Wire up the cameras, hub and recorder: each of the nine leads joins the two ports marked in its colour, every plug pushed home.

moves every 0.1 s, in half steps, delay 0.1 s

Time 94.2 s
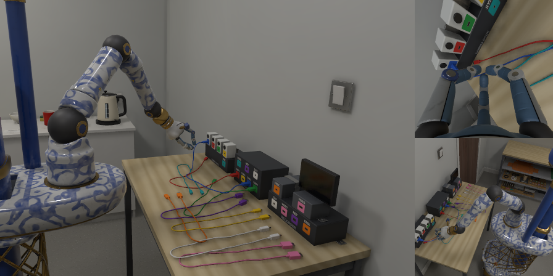C516 R486616619565571527435571472009t500486645i511507644m490506645e422508555

R529500436i499499502m501499502
R530504434t500505500i497498500m503498500
R526510446t500505500i496497500m504497500
R517524468t500505500i496497500m504497500
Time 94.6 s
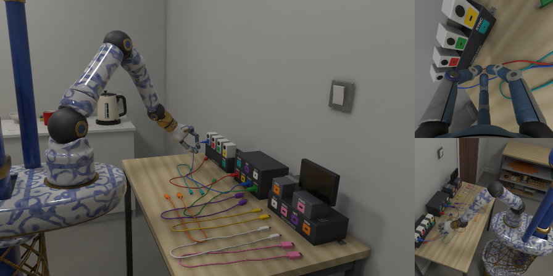C516 R491616608565571528435571473007t500489647i511506647m491505647e424505550

R506534488t500505500i496498500m504498500
R501540498t500504500i495498500m504498500
R500540500t500503498i497498498m504498498
R501540498t500505497i494496496m506496496
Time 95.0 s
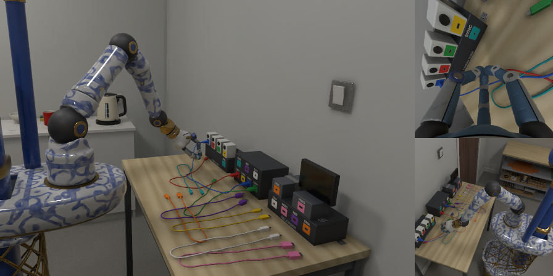C516 R493623604565571528435571473000t500493648i508505647m493504648e429508551

R500540500t500506497i494496496m507495496
R500536500
R500530500m506496497
R500520500
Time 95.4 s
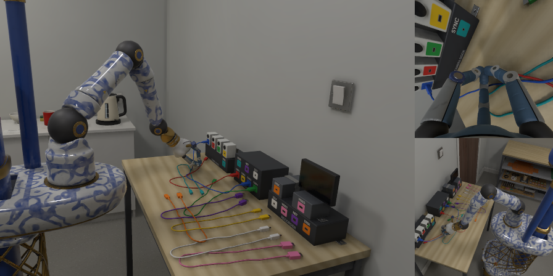C516 R494632604565571528435571473000t500493647i507504647m494504647e433514555

R501512498498500499500
R501506489
R502502479500500500500t500507497i493496497m508495496
R505500464e530490473
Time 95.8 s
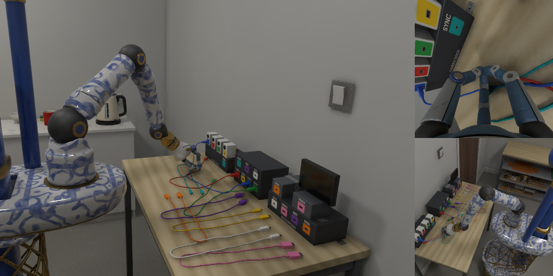C516 R494635603565571527435571472000t500493647i507504647m494504647e435516556

R508500450i493496496e544488460
R511500445e546490456
R510500447e541492456
R509500444e540492453
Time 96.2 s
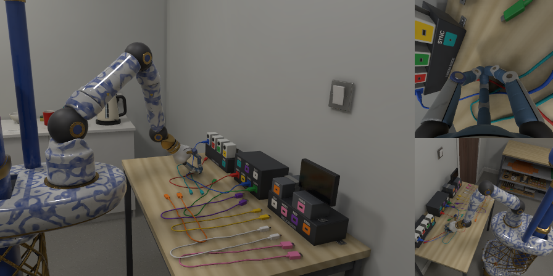C516 R495635593565571528435571473000t500494647i507504647m494504648e442514548

R509500444e538494452
R509500444e539496451
R510502447e538498450
R510502447e534500448
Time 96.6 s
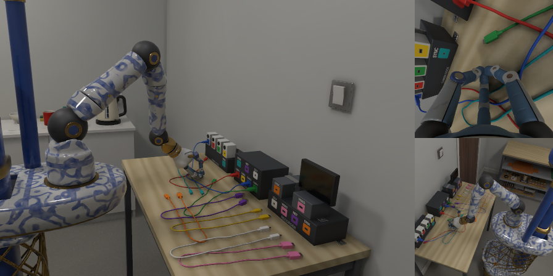C516 R497635581565571528435571473000t500494647i507504647m494504648e451512538

R508500450497500501500t500505497i494496497m506496496e530500450
R504494466e519496460
R502488483i495497497e508490472
R499474493t500502498i497498498m503498497e490478481
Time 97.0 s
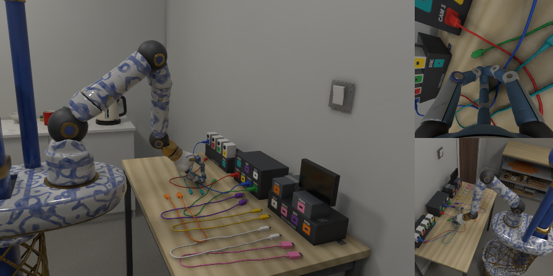C516 R499634572565571527435571472000t500493647i507504647m494504648e457512528

R495458497t500500499i499499499m501499499e472464485
R488444496t500492499i505503499m494503499e457452482
R485438494t500497500i501501500m498501500e449448480
R488446494t500493500i505503500m494504500e453456482
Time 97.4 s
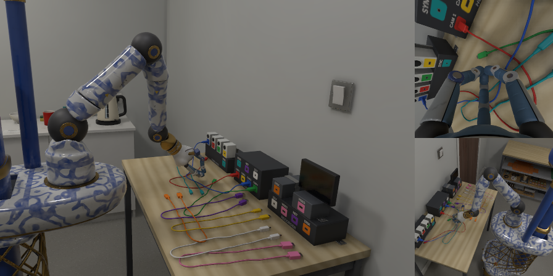C516 R498624570565571527435571472004t500490646i509505646m492505647e449502522

R490464497t500491500i509505500m491505500e466470487
R494480499t500488500i511506500m489506500e481484493
Rm491505500e494494499
Rt500495500i506503500
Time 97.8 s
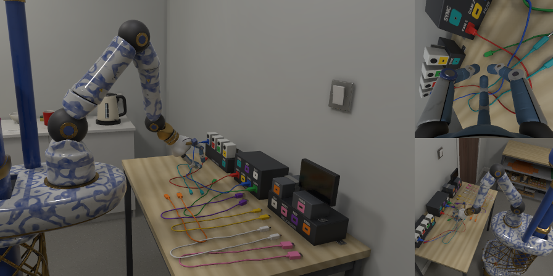C516 R496617570565571527435571472021t500481647i515509646m485509646e444498521

hold
R501500503t500501500i499500500m501499500
R502504514502494501500
R501508528500488500500t500503500i498499500m503498500
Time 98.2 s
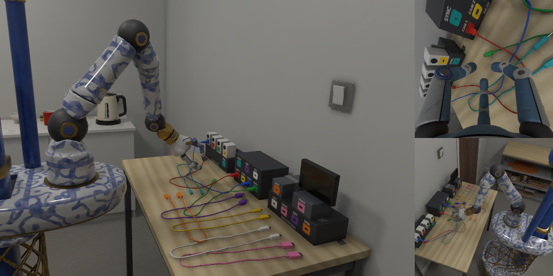C516 R496617570565571527435570472032t500476647i521512646m480512647e444497521

R503512547500480500500t500505500i496497500m504498500
R503514560500476500500t500504499i496497498m504497498
R502516564500474500500t500502500i499499500m502499500
R502516566500472500500t500505500i496498500m504498500
